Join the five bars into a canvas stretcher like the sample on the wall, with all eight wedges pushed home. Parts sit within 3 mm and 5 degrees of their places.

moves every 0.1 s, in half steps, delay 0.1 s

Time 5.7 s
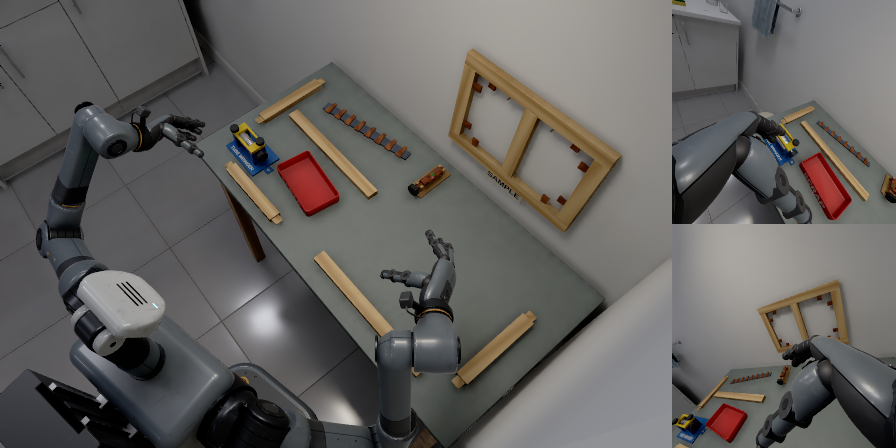C561 R528724353451552570580496560096t517487622i529606624m506607625r482607621e512784273 L407738444579561498522470407096t517513622i529394624m506393625r482393621e320767393

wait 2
Lr501511502
Lr504542495
Lr505563468
Lr504551450
Lr501523457
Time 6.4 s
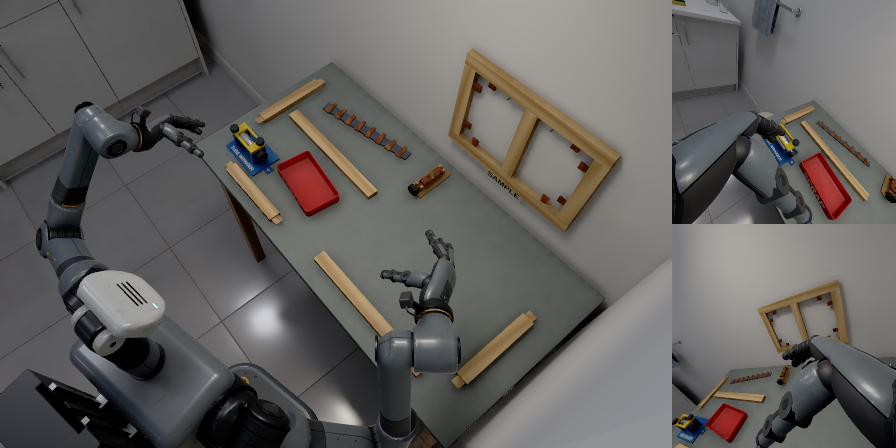C561 R528724353451552570580496560096t517487622i529606624m506607625r482607621e512784273 L407738444579561498521470407096t517513622i529394624m506393625r487450603e320767393

hold
Lr500501493
Lr500499495
hold
Rr501490501
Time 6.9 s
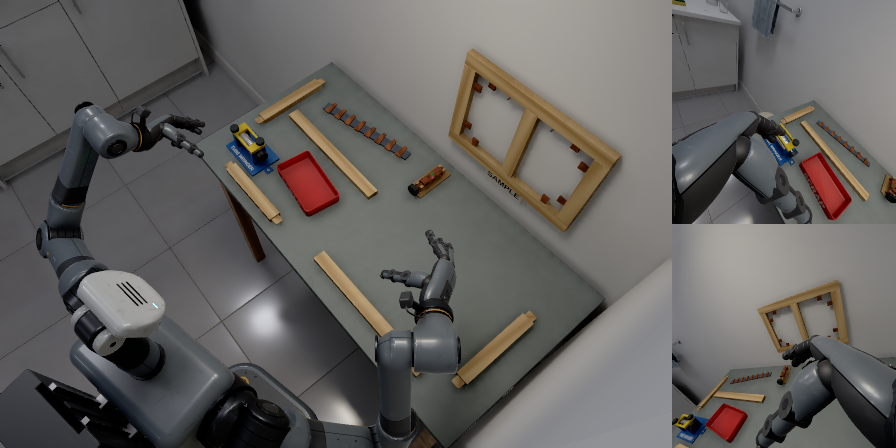C561 R528724353451552570580496560096t517487622i529606624m506607625r482607621e512784273 L407738444579561498521470407096t517513622i529394624m506393625r487460568e320767393

Rr504458495
Rr505437468
Rr503449449
Rr501478455
Rr500497477
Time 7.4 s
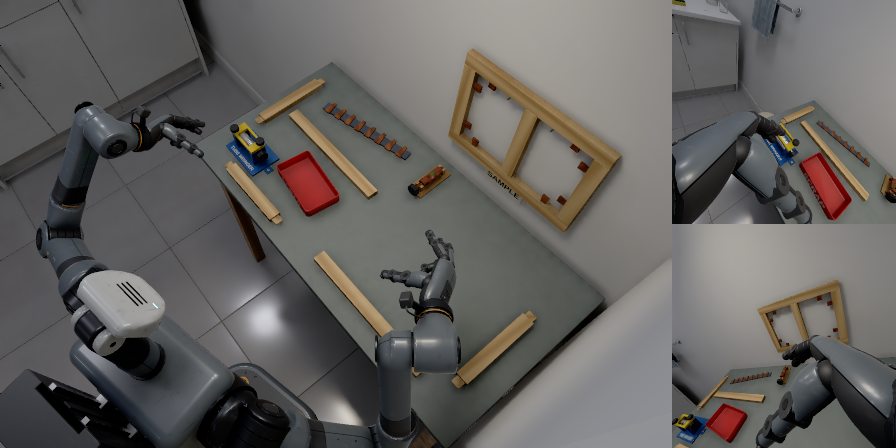C561 R528724353451552570580496560096t517487622i529606624m506607625r487540581e512784273 L407738444579561498521470407096t517513622i529394624m506393625r487460567e320767393

Rr500500492
Rr500500497
R490514522499504496500
R476538560499510487500
R465552583499514482500
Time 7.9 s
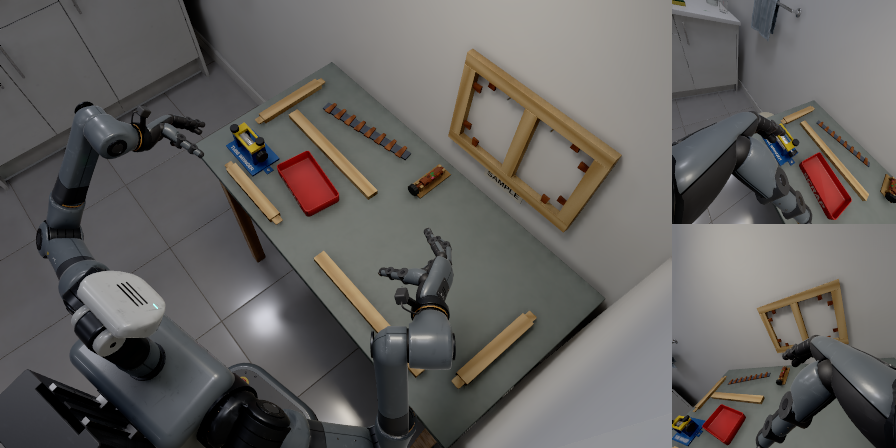C561 R526726357454554570581494558096t517487622i529606623m506607625r487540567e512784273 L407738443579561498521470407096t517513622i529394624m506393625r487460567e320767393

R461554587499516482500
R461554585499518482500
R459556580501518480500
R454556571501516480500
R447558564501516480500
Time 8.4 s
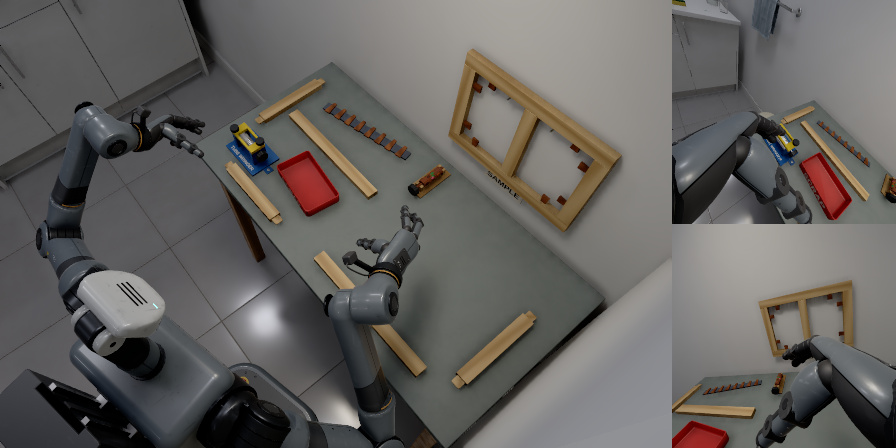C561 R516742380476561575587478545096t517487622i529606623m506607625r487540567e509788274 L407738444579562498522470407096t517513622i529394624m506393625r487460567e320767393

R438562554502518479500
R432562541502518479500
R422564530502518479500
R417566522504518478500
R413566517505518479500
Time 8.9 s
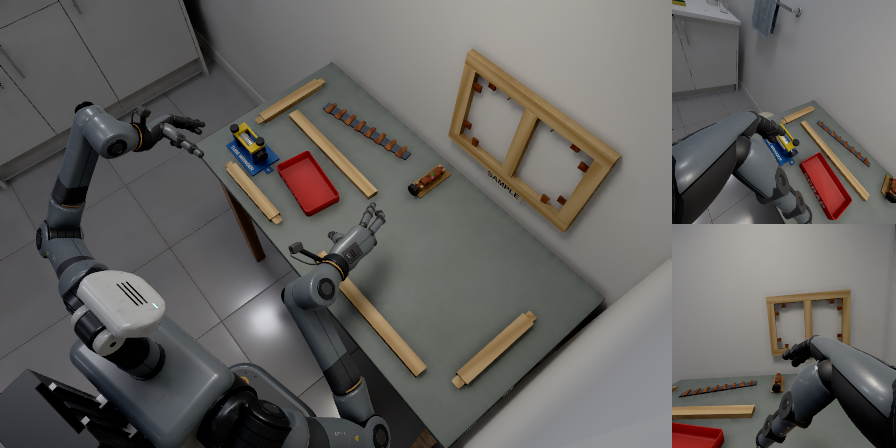C561 R498759393502562579587460530096t517487622i529606623m506607625r487540567e502795280 L407738444579562498522470407096t517513622i529394624m506393625r487460567e320767393

R414566516505518479500e462526527
R434548511504514483500e474516521
R471520504
R496504501501500499500
hold
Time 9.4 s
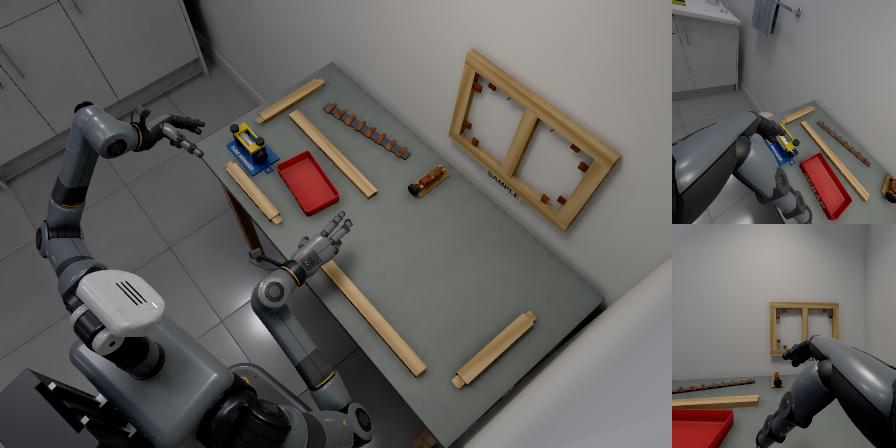C561 R482771395519557580583447518096t517487622i529606623m506607625r487540567e494800286 L407738444579561498522470407096t517513622i529394624m506393625r487460567e320767393

hold
R501496499 L500498500
R500490500e501490501 L500490500e500490500
R500480500e501480501 L500480500e500480500
R501472499e500470500 L500472500e500472500
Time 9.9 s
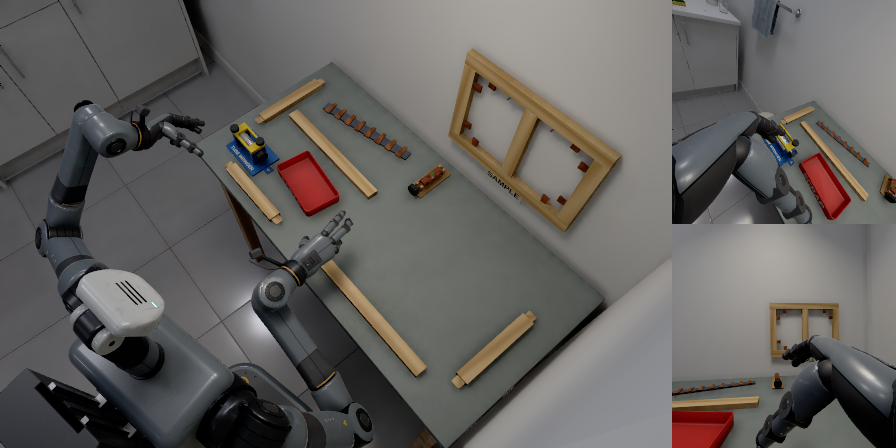C561 R482769395519557580583447518096t517487622i529606623m506607625r487540567e494800286 L407737444579561498521470407096t517513622i529394624m506393625r487460567e320766393

R501464499e500464500 L499464499e500466500
R500456500e500460503 L499456499e501458501
R500450500e498460507 L500450500e501452504
R500454500e498460504 L500456500e500456503
R500458500e500460503 L501460499e500460500
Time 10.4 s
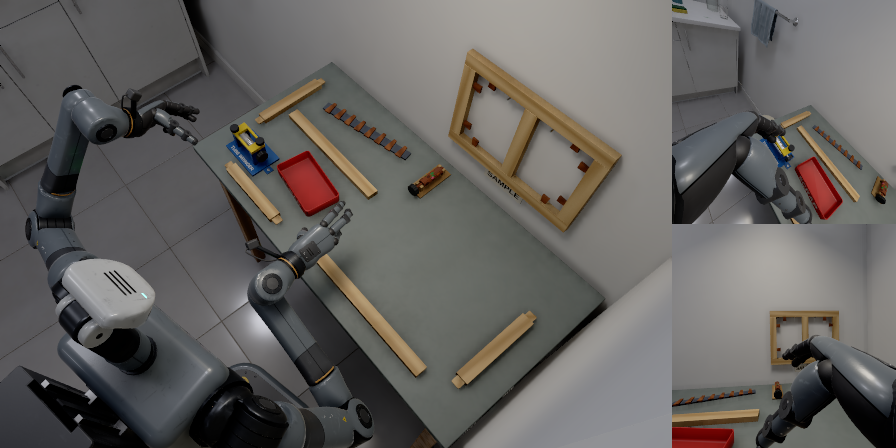C561 R483757395519557580583447518096t517487622i529606623m506607625r487540567e494790286 L407725444579561498521470407096t517513622i529394624m506393625r487460567e320755394

R500460500e500460500 L501460499e500460500
R500460500e500460500 L500458500e500458500
R500462500e499460499 L500462500e500462500
R500460500e500460500 L500460500e500462500
R500462500e501460499 L500462500e500462500
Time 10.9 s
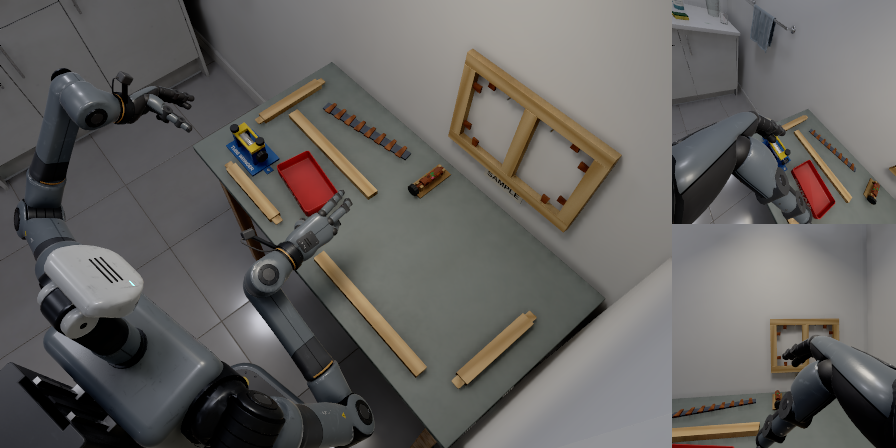C561 R482746396519557580583447518096t517487622i529606623m506607625r487540567e494779287 L407714444579561498521470407096t517513622i529394624m506393625r487460567e320744394

R501464499e500460497 L500464500e499462499
R500460497e500460500 L500460500e500460500
R499458499e500460500 L500458500e500460500
R500458500e499460501 L500458500e500460500
R500462500e500460500 L500462500e499462499
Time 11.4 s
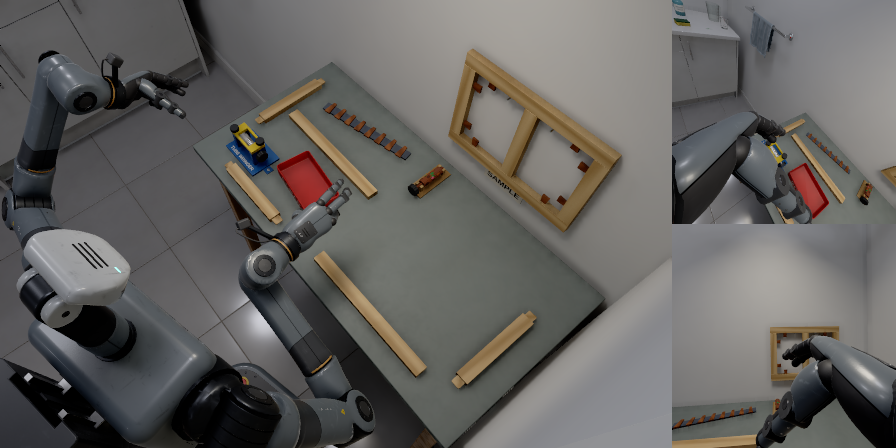C561 R482735395519557580583447518096t517487622i529606623m506607625r487540567e494768287 L407703444579561498521470407096t517513622i529394624m506393625r487460567e320733394

R500462500e500462500 L499462499e500462500
R500462500e500462500 L500462497e500462500
R500460500e500462500 L501460499e500462500
R500460500e500460500 L500460500e500462500
R500462500e500460500 L500462500e500462500
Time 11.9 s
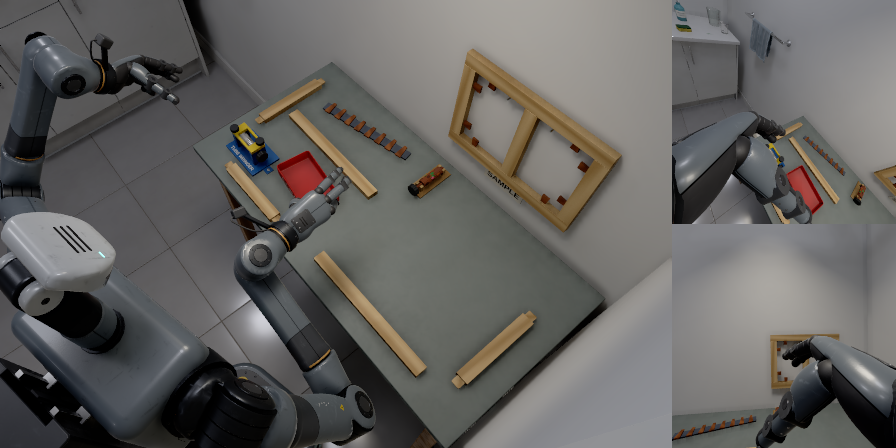C561 R482724395519557580583447518096t517487622i529606623m506607625r487540567e494757287 L407692443579561498521470407096t517513622i529394624m506393625r487460567e320722394

R500464500e500462497 L500464500e499464499
R501462499e500462500 L500462500e500460500
R501462499e500462500 L500460500e500462500
R500462500e500462500 L500462500e500464500
R500464500e500462500 L500464500e499464499
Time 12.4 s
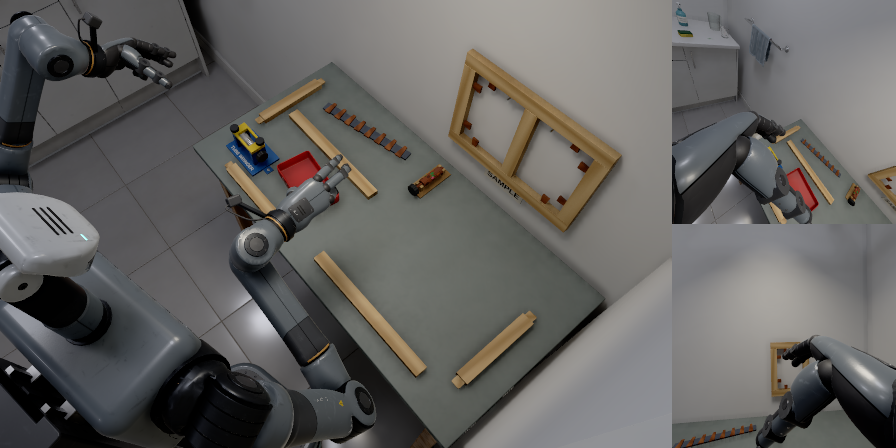C561 R483714395519557580583447518096t517487622i529606623m506607625r487540567e494746286 L407681444579561498521470407096t517513622i529394624m506393625r487460567e320711394

R500466500e500462497 L500468500e500466497
R500474500e499462493 L500474500e500472494
R499484499e500474494 L501484499e499482496
L501492499
hold
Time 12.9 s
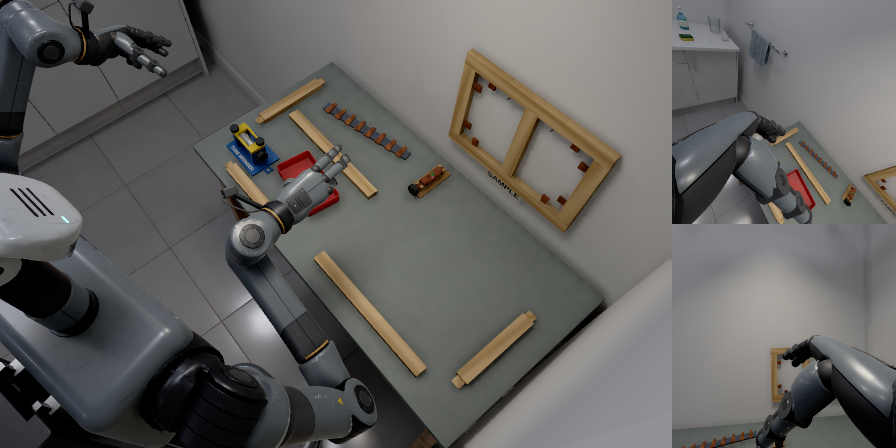C561 R482707395519557580583447518096t517487622i529606623m506607625r487540567e494736285 L407674443579561498522470407096t517513622i529394624m506393625r487460567e320703393

R501498501
hold
hold
L499498499
B509500500
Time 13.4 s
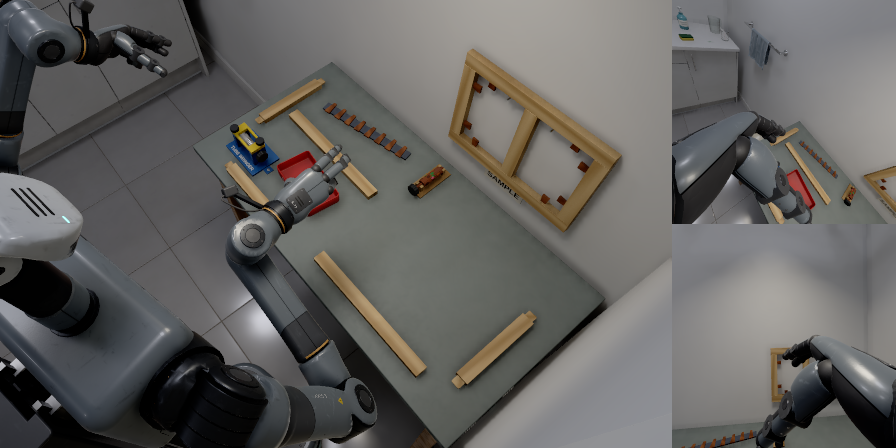C561 R483707395519557580583447518096t517487622i529606623m506607625r487540567e494736285 L407674444579561498521470407096t517513622i529394624m506393625r487460567e320703393

B523500500
B536500500
B539500500
B532500500
B517500499
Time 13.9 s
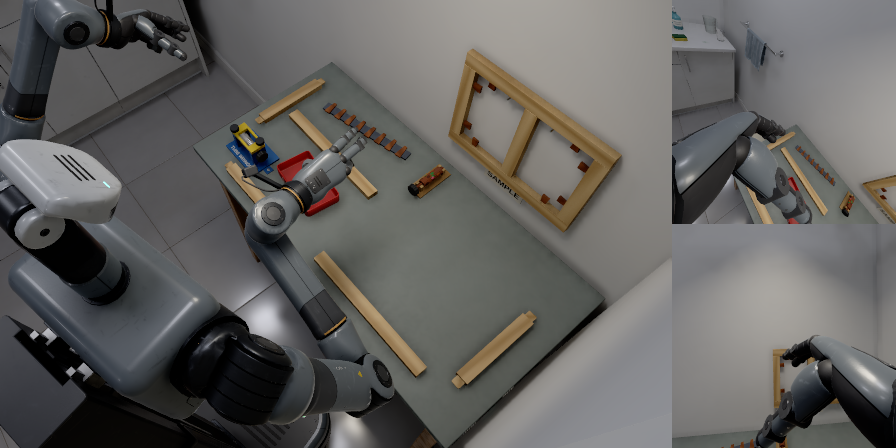C561 R493707408519558580583447518096t517487622i529606623m506607625r487540567e502736296 L417675457579562498522469407096t517513622i529394624m506393625r487460567e328703403

B511500492
R483488478501500499500 B519500476
R493492487 L493492487 B533499457
B544498444
R529518522 L533514526 B549497441
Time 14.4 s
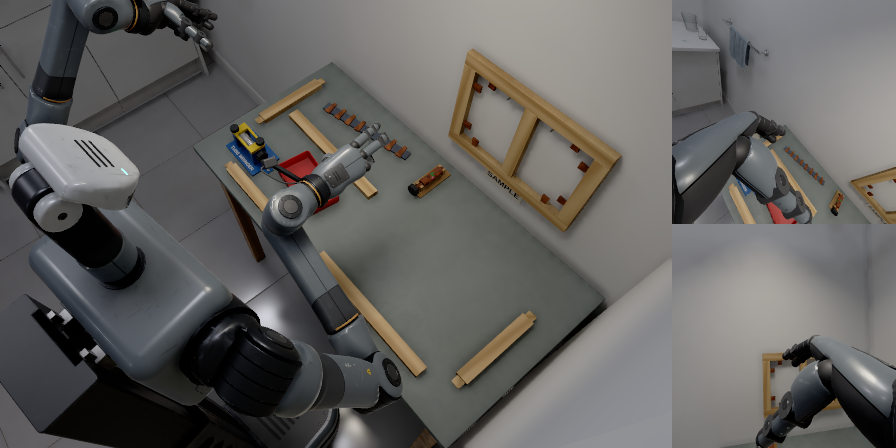C561 R506705407527556578584446510096t517487622i529606623m506607625r487540567e509736300 L434672461579561492513471405096t517513622i529394623m506393625r487460567e343703418

B545498448
R498496493 B533499462
L475486477 B517499481
hold
R466490482 L460492478
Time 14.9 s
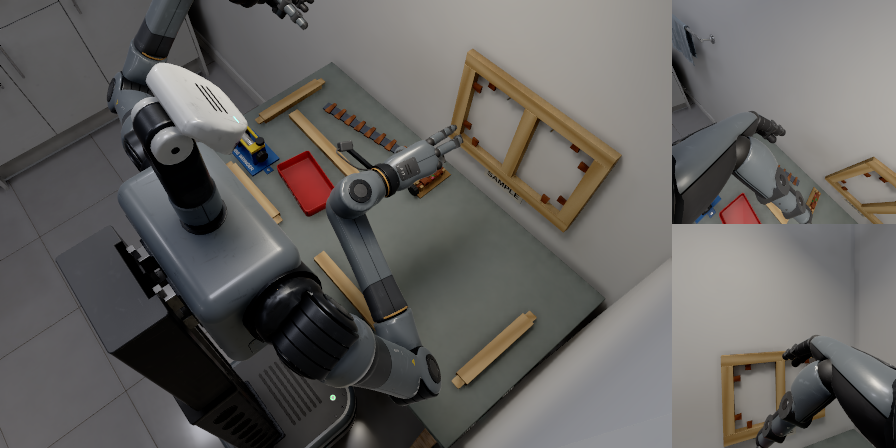C561 R539708409536558573586449499096t517487622i529606623m506607625r487540567e520737297 L477675474575562479499469405096t517513622i529394623m506393625r487460567e376703442

hold
hold
R523508513
hold
hold
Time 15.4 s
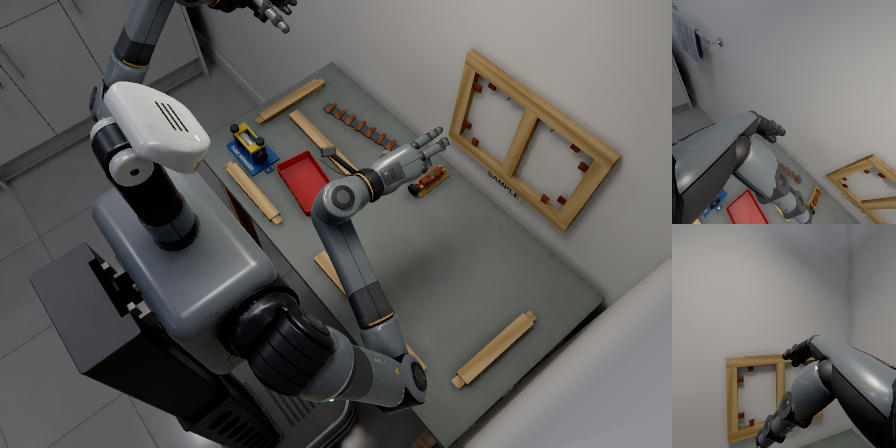C561 R533706407537557573585447499096t517487622i529606623m506607625r487540567e519736298 L470674471576561480500470405096t517513622i529394623m506393625r487460567e374703442

hold
hold
R490494493 B500500500
L506504502
L518510505496500499500
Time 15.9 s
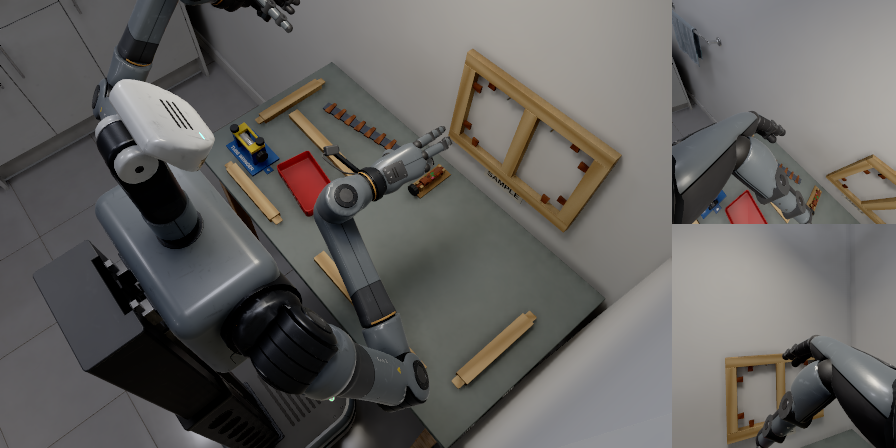C561 R533706407537557573585447498096t517487622i529606623m506607625r487540567e520736298 L470674471577561480499470405096t517513622i529394623m506393625r487460567e375703442

L520514499489502495500
L520516489482504490500e501506498
L526524484475504488500e499504497
L535532480467502485500e503510495
L547540481458502483500e506516495
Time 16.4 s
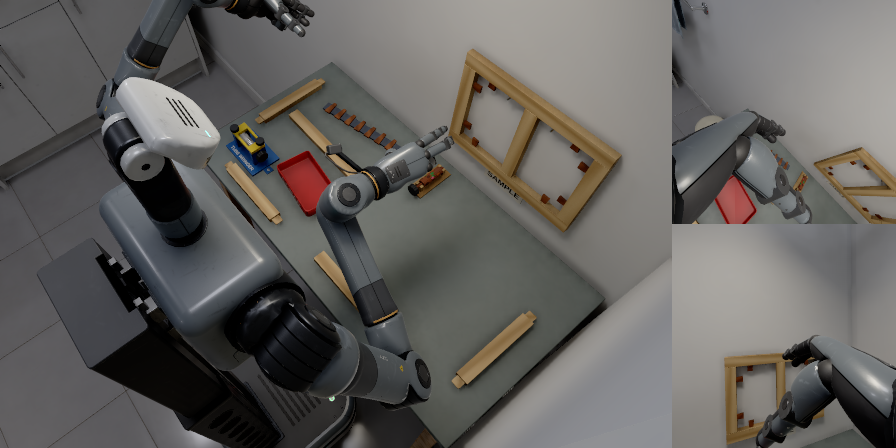C561 R534706407537557573585447498096t517487622i529606623m506607625r487540567e520737298 L478679469580551469494455411096t517513622i529394623m506393625r487460567e376704442

L554546481449502482500e506518495
L555550480441498479500e506520492
L555554477434492479500e505524489
L555560477423488481500e508528488
L556568482415484483500e507528486
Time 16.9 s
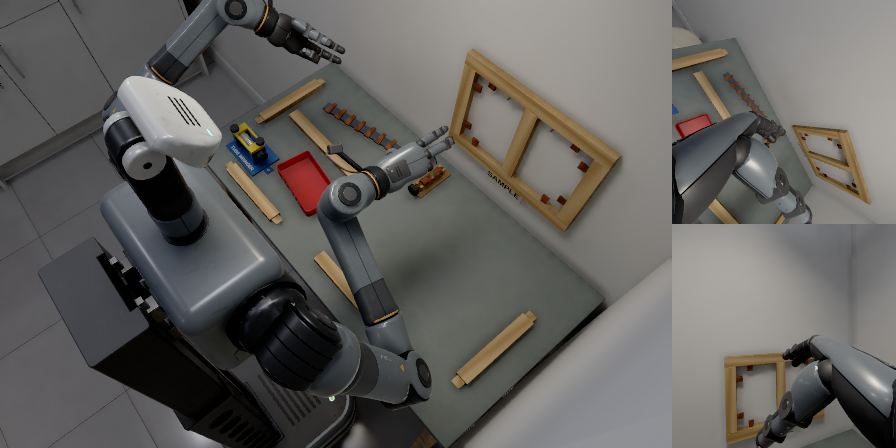C561 R534707407537557573585447499096t517487622i529606623m506607625r487540567e520736298 L493691462587513453484417447096t517513622i529394623m506393625r487460567e377709440

L558580489405478486500e507530483
L554594496399470492500e506532480
L548616501391464496500e506534477
L540638505388458504500e504534476
L531666504383450512500e506534473
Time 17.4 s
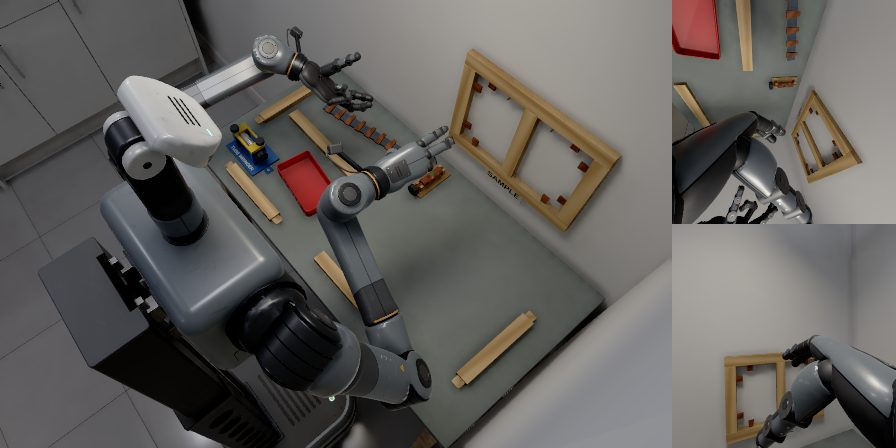C561 R534707407537558573585447499096t517487622i529606623m506607625r487540567e520736298 L509715461595472487477408533096t517513622i529394623m506393625r487460567e380718436

L521692502380442520500e507536468
L506710499379432524500e508538464
L495692497392424523500e508538464
L488656499410422521500
L487612505428422514500
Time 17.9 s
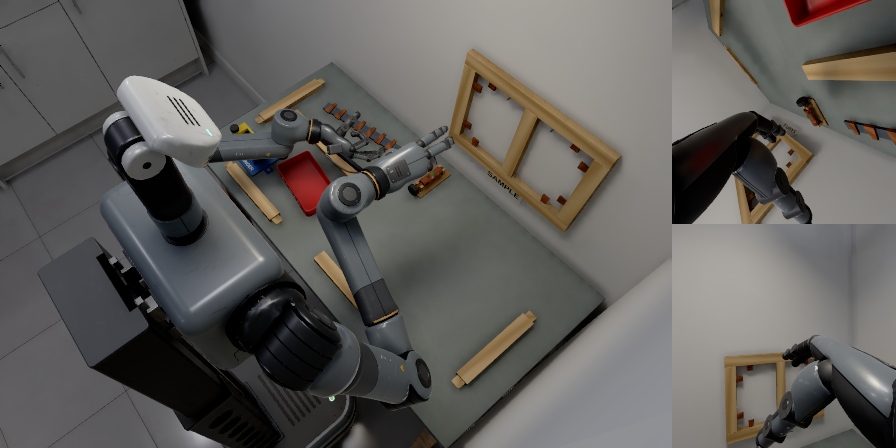C561 R534707407537558573585447499096t517487622i529606623m506607625r487540567e520736298 L513767465581515557447474581096t517513622i529394623m506393625r487460567e382728427

L487574513439422507500
L486546517450422502500
L482526519458422498500e521528466
L476512517461424493500e521524469
R500500500 L470504516465424491500e523524467
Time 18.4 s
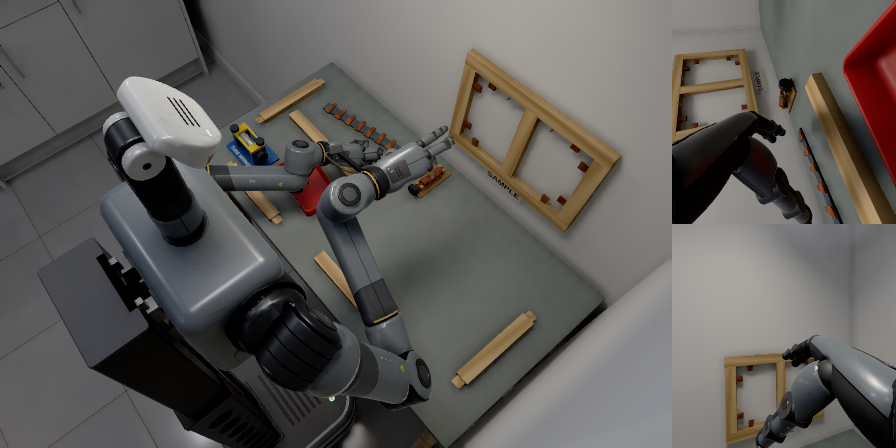C561 R534707407537557573585447499096t517487622i529606623m506607625r487540567e520736298 L507785470528556578405505530096t517513622i529394623m506393625r487460567e388737417

L464504510468426490500e525524464
L463502501471428490500e525522464
L458502493472430491500e524518465
L456500490474434492500e523516467
L455500484478438493500e521514469
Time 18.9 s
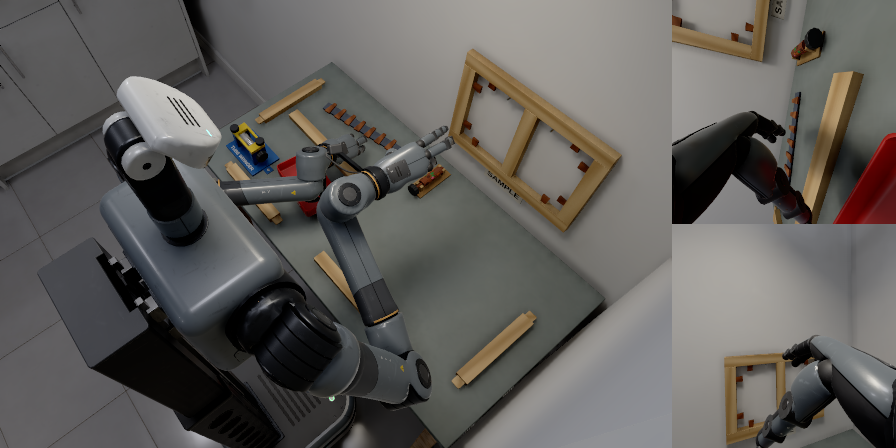C561 R534707407537557573585447499096t517487622i529606623m506607625r487540567e520736298 L495788470485578561409513461096t517513622i529394623m506393625r487460567e394743407

L457502478482442495500e520512470
L463498477483448496500e520510475
L465498476486452495500e517510478
L468498476488456497500e516508480
L473496476489464498500e515506481
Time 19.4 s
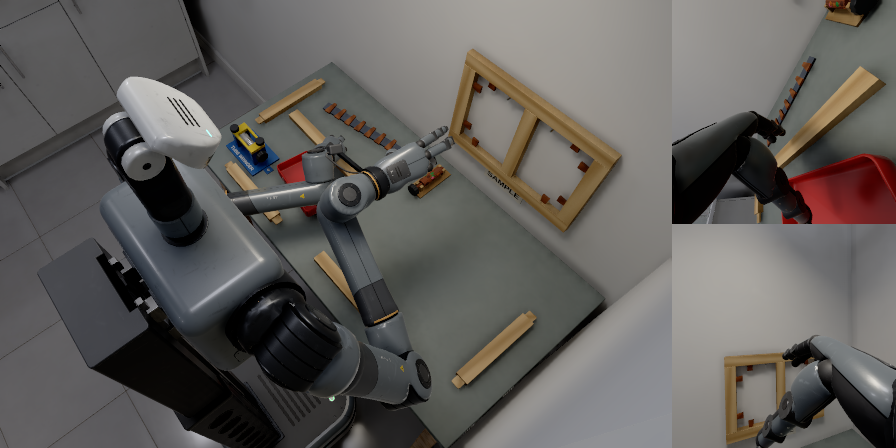C561 R534707407537558573585447499096t517487622i529606623m506607625r487540567e520736298 L483790463466588532440506420096t517513622i529394623m506393625r487460567e399746400

L477496480491470499500e513504485
L481498482493474500500e512504489
L486498485494480501500e510502492
L492498490497488501500
hold
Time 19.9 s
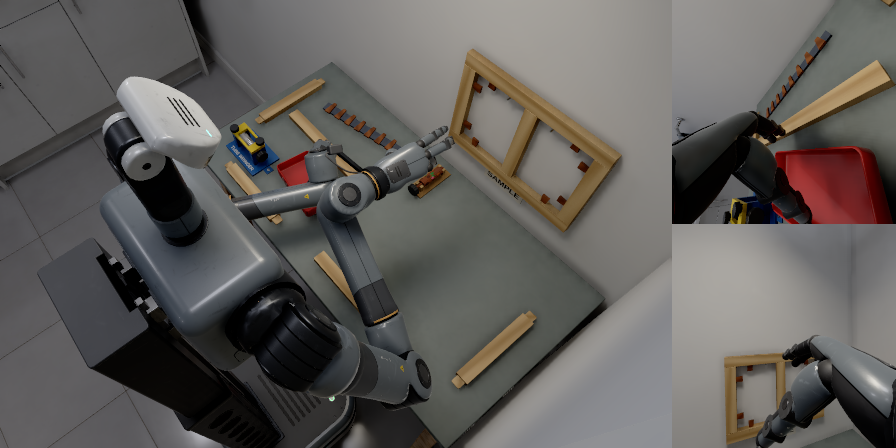C561 R534707407537557573585447499096t517487622i529606623m506607625r487540567e520736298 L478789457461591516462500408096t517513622i529394623m506393625r487460567e402748396

L498500499
hold
hold
L466500496492508494500t500498501i500501501m500502500
L434500491485518487500t500493502i499507501m500507500
L420500489484524484500t500489502i499511501m500512500
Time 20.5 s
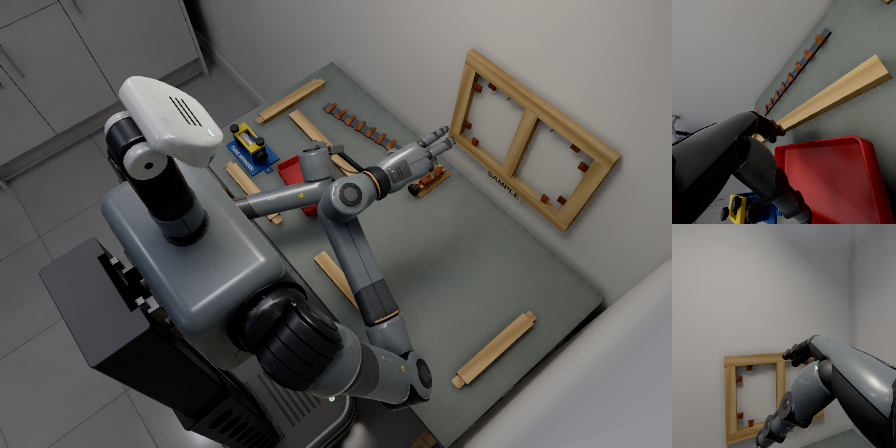C561 R535707407537558573585447499096t517487622i529606623m506607625r487540567e520736298 L473789456464592514459497409096t517512622i529395624m506394625r487460567e398747394

L420500489485524483500t500489501i499514501m500512500
L423502489485522483500t500488500i499512500m500512500
L425502490487522484500t500490500i499511500m500512500e400448480
L426502491487522484500t500490500i499511500m500512500
L425502490487522484500t500489500i500504500m500510500
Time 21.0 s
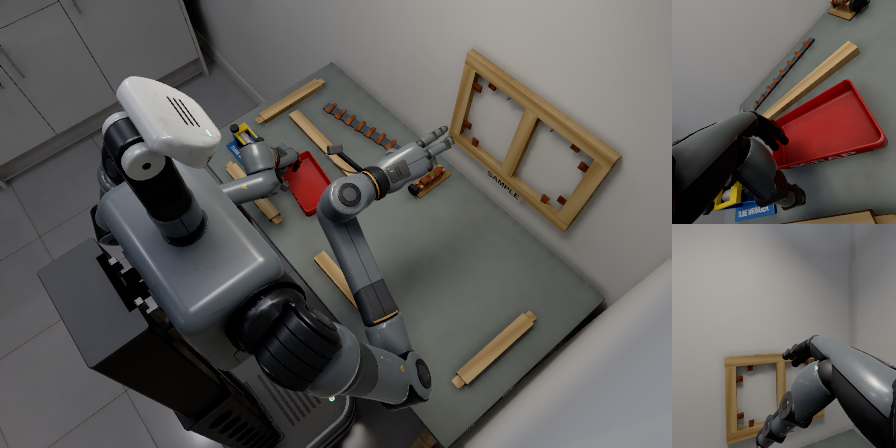C561 R534707407537557573585447499096t517487622i529606623m506607625r487540567e520736298 L452790453482598508439495421063t517494624i527415625m506414625r487460567e369737387

L423502489488524482500i500505500m500505500
L425502490489524480500t500498500m500503500
L431506491491520482500t500498500i500503500
L442510492493516485500t500496499i500502499m500504499r500500499
L466516496496510492500t500499500i500501500m500501500r500501500
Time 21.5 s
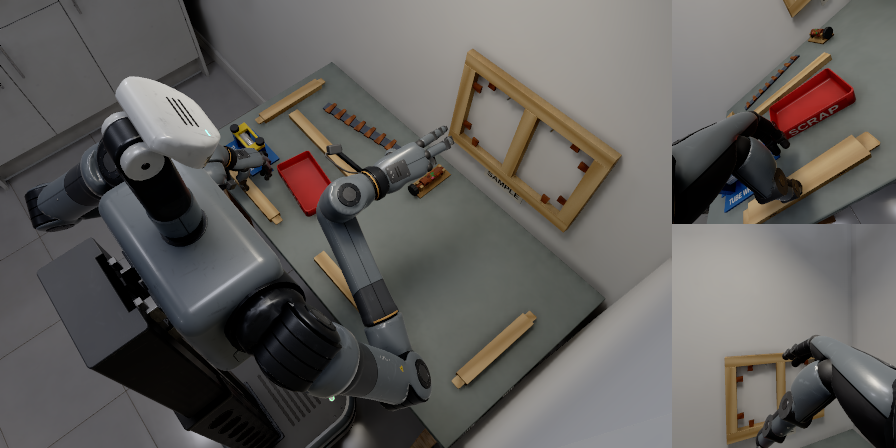C561 R534707407537557573585447499096t517487622i529606623m506607625r487540567e520736298 L432791451500600501423500437047t517486624i526422625m506422625r487460567e347716384

L489520498t500497500i500502500m500502500r500500499
L500514500t500501500i500499500m500499500r500500501
Lm500499500
Li500499500
hold
hold
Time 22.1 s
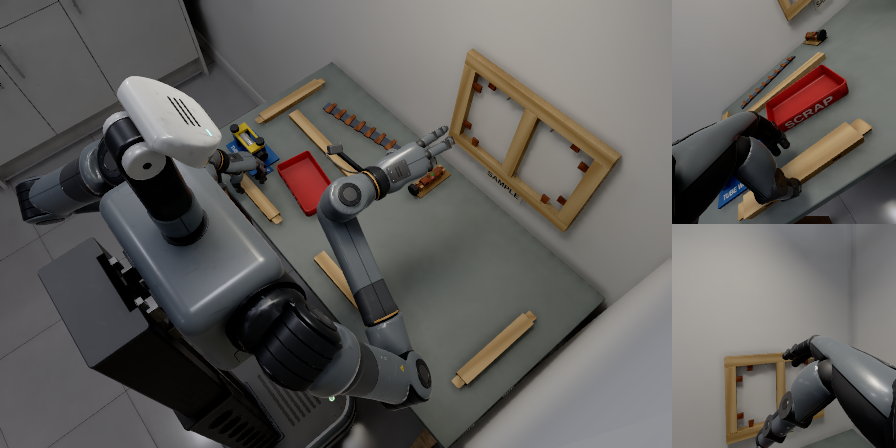C561 R534707407537557573585447499096t517487622i529606623m506607625r487540567e520736298 L430794450502600500421501439046t517484624i526422625m506422624r487460567e344711386

Lr500500499e504508491
L501500498e513524470
Le522536454
Le529540450
L503498499500502500500e535542449
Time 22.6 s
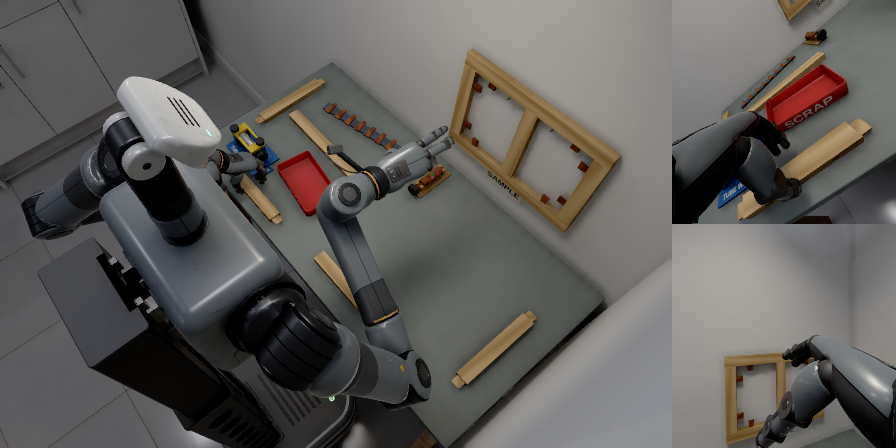C561 R534707407537557573585447499096t517487622i529606623m506607625r487540567e520737298 L430794450501600500421501439045t517484624i526422625m506422624r487460566e346716380

Le542542449
L503500499e548542448
L503500499500500500500e550538452
Le535524470
hold
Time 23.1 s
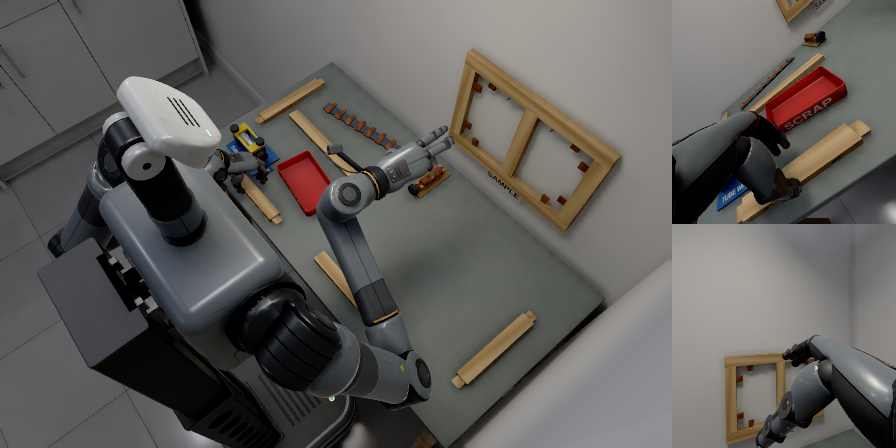C561 R534707407537557573585447499096t517487622i529606623m506607625r487540567e520736298 L430794450502600500421501439045t517484624i526422625m506422624r487460566e358727366

hold
hold
L498500499500516500500t500501500i500499500m500498500
L498498499500530500500
L497498501498534499500m500499500
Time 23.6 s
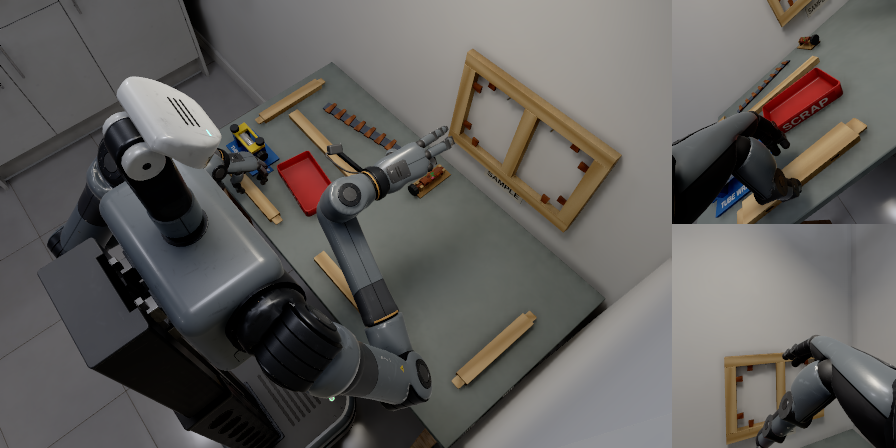C561 R534707407537557573585447499096t517487622i529606623m506607625r487540567e520736298 L430794450501600500416501446046t517485624i526422625m506421624r487460566e358727367

L497500501498536499500
L497498501501536498500
L500496500501534498500
L500498500498536499500
L500498500498536499500
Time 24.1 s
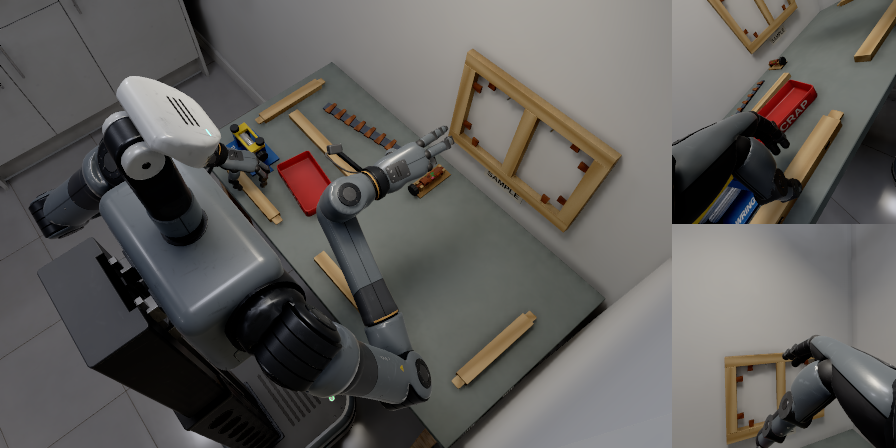C561 R534707407537557573585447499096t517487622i529606623m506607625r487540567e520736298 L430793450502600501403502477047t517485624i526421625m506421624r487460566e349719382

L499498502500534500500
L499498502500536500500
L498498499498536499500
L498496499498534499500
L499496502500534500500
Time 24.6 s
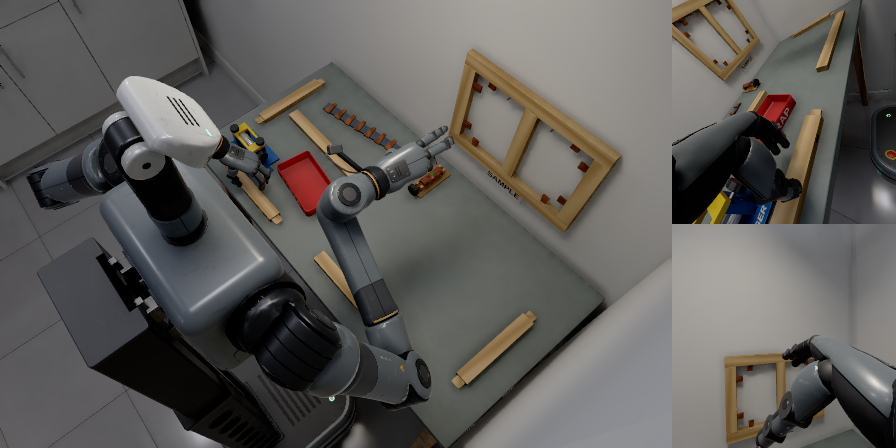C561 R534707407537557573585447499096t517487622i529606623m506607625r487540567e520736298 L430793450502600500401502511047t517485624i526421625m506421624r487460566e346713396

L499498502500536500500
L499498502500536500500
L500498500500534500500
L500498500500534500500
L499498502500536500500
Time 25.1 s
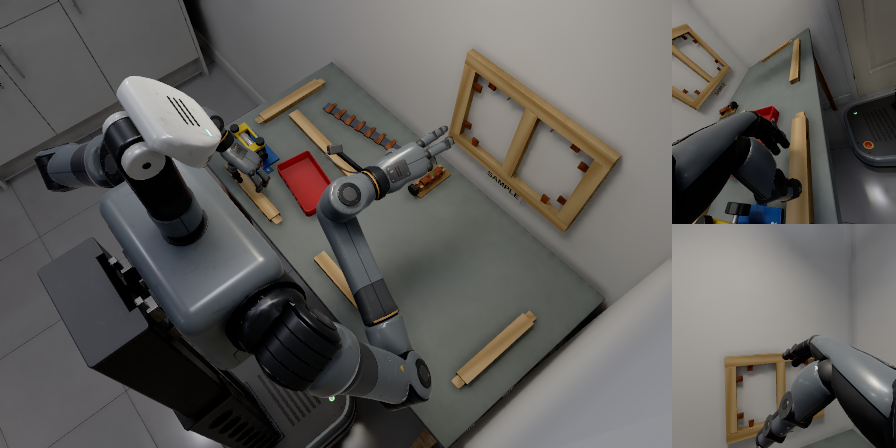C561 R534707407537557573585447499096t517487622i529606623m506607625r487540567e520736298 L430793450502600501410501543047t517485624i526421625m506421624r487460566e349711406

L497498501498534499500
L500498500498534499500
L500498500500536500500
L499498502500536500500
L499498502499534502500
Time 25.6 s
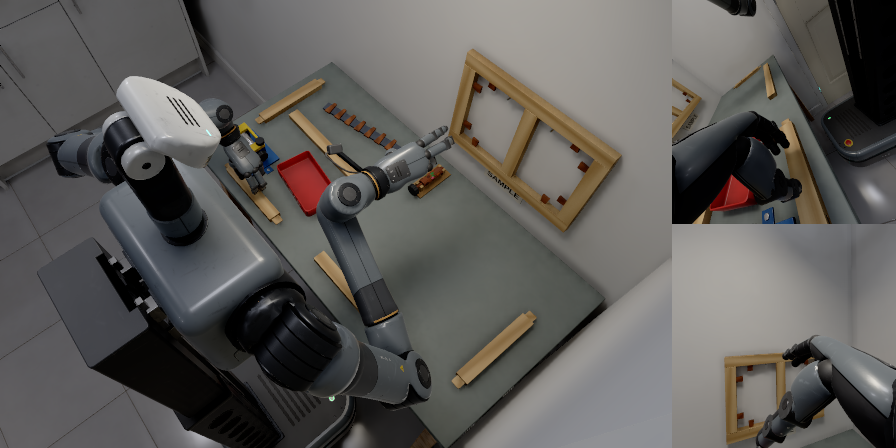C561 R534707407537557573585447499096t517487622i529606623m506607625r487540567e520736298 L430792450502600501430501571047t517485624i526421625m506421624r487460566e353711415

L500498500499534502500
L499498502500534500500
L499496502500536500500
L498496499500536500500
L499498502500534500500
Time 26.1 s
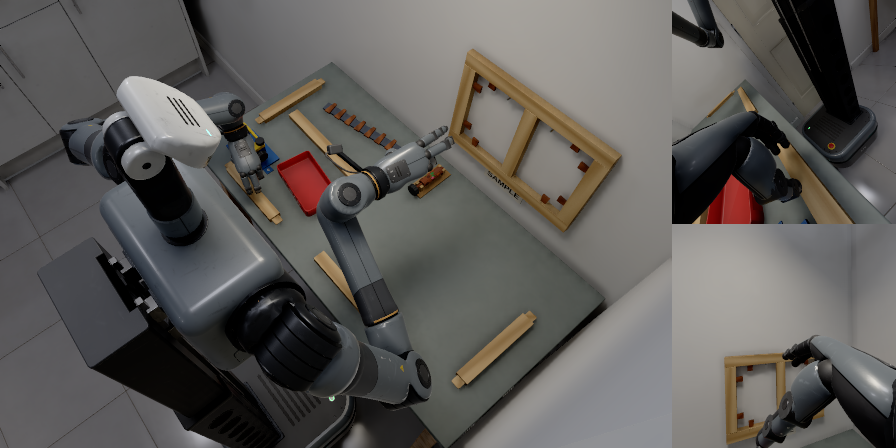C561 R534707407537557573585447499096t517487622i529606623m506607625r487540567e520736298 L430792450502600500458500591047t517485624i526421625m506421624r487460566e358711422

L499498502500534500500
L500498500500536500500
L500498500500536500500
L499498502502534501500
L499498502502534501500
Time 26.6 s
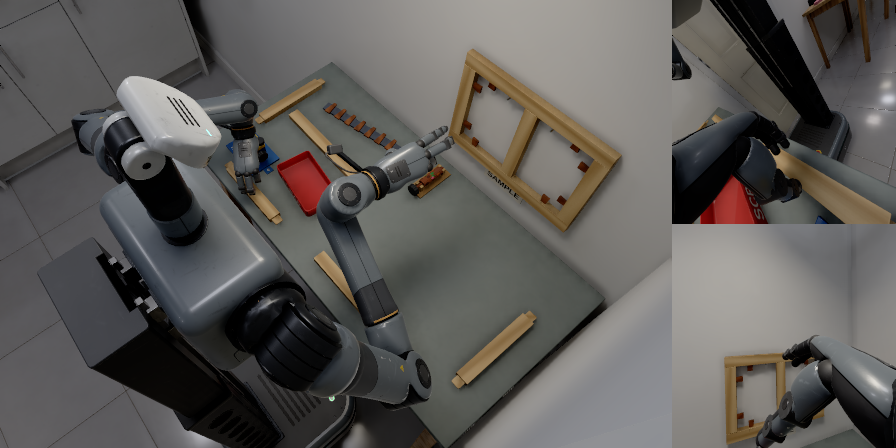C561 R534707407537557573585447499096t517487622i529606623m506607625r487540567e520736298 L429791451502600501491499600047t517485624i526421625m506421624r487460566e363710428

L500498500500534500500
L500498500500534500500
L500498500500536500500
L500496500500536500500
L502496501499534502500
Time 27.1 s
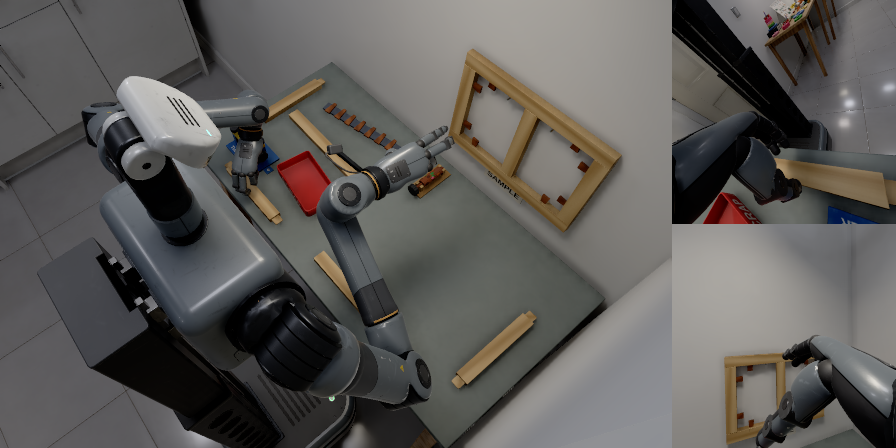C561 R534707407537557573585447499096t517487622i529606623m506607625r487540567e520736298 L429791451502600501525498597047t517485624i526421625m506421624r487460566e367710432

L500498500499534502500
L500498500500534500500
L500498500500534500500
L499498502500536500500e512486518
L499498502500534500500e513476523
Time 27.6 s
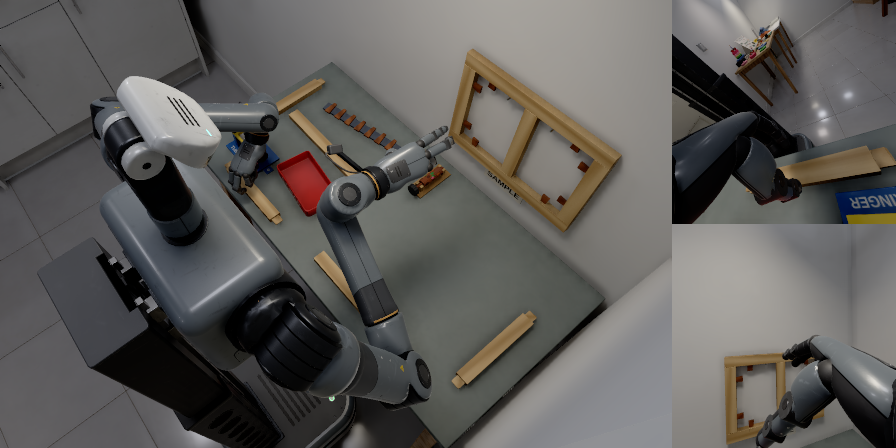C561 R534707407537557573585447499096t517487622i529606623m506607625r487540567e520736298 L429790450502600501556498583047t517485624i526421625m506421624r487460566e370709436

L499498502502534501500
L500500500500532500500
L501504498500530500500e511490512
L500514500500518500500e513486516
L497522501500506500500
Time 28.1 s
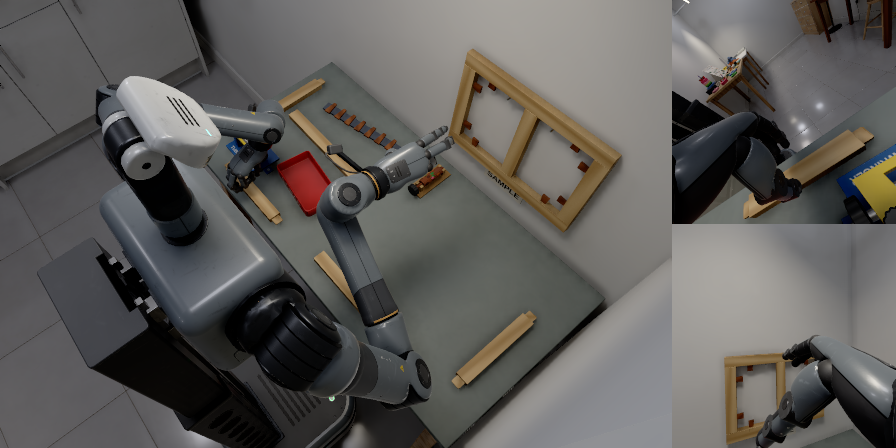C561 R534707407537557573585447499096t517487622i529606623m506607625r487540567e520736298 L429791450502600501578498562047t517485624i526421625m506421624r487460566e374705440

L498516499
hold
hold
hold
hold
L503510499
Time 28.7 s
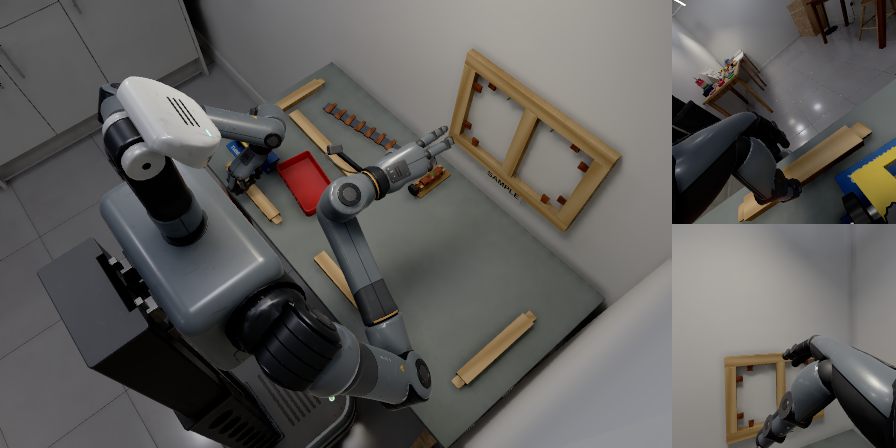C561 R534707407537557573585447499096t517487622i529606623m506607625r487540567e520736298 L429794450502600501579498562047t517485624i526421625m506421624r487460566e375705441

L505520496
L506526495499500497500
L503526495
L501528498
L500528500
